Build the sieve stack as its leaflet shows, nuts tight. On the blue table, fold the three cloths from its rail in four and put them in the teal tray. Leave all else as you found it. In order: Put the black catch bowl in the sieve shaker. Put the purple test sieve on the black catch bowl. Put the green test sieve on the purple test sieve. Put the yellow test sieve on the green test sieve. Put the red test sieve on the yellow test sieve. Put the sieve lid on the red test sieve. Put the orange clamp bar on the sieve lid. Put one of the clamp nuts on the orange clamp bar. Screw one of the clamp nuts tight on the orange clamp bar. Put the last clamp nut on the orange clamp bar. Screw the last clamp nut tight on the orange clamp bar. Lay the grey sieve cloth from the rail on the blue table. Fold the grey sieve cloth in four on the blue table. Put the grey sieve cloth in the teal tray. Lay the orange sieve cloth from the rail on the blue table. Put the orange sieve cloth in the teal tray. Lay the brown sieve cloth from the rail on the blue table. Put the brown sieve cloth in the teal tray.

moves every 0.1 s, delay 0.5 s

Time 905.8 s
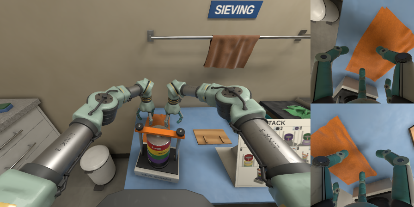C537 R526631380500600500539500408075t500454647i539523647m460523647e563553322 L488631384500600500560501580075t500546647i539477646m461477647e456559322 E500536

R500499498
R500504498e496509501 L499504497e504508499
R500512498e496516500 L499512497e503516500
R499521498e496525500 L499521497e503525500
R499524499e496528500 L499524498e504529500
R499520499e496526500 L499520498e505526499
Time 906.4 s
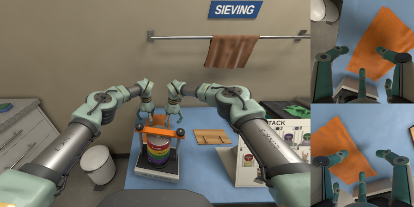C537 R526631380500600500539500408075t500454647i539523647m460523647e563553322 L488631384500600500560501580075t500546647i539477646m461477647e456559322 E500536

R500512499 L499512498
hold
R500500498
hold
